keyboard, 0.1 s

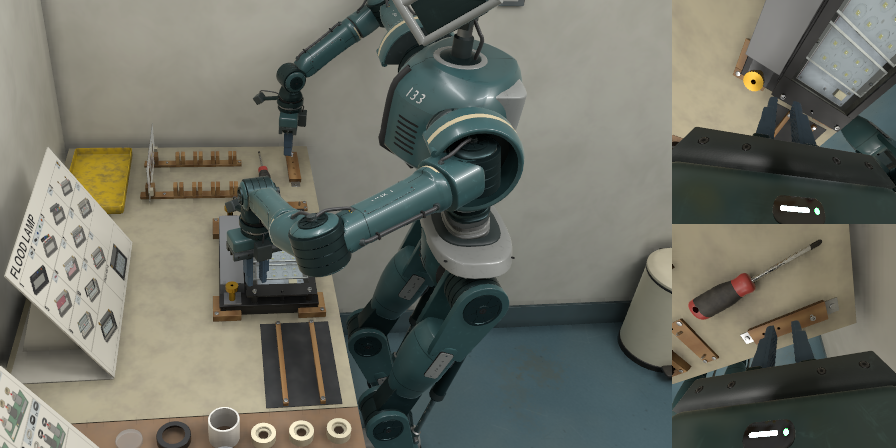R -59 1059 1780, -1 100 1, 3 -1 100, 22. L -97 1029 1203, -1 100 -1, 90 1 44, 19. Base. Camera 1124, 4 59 81, 100 -7 0

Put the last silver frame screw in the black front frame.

R> d3 f1 w11 q2
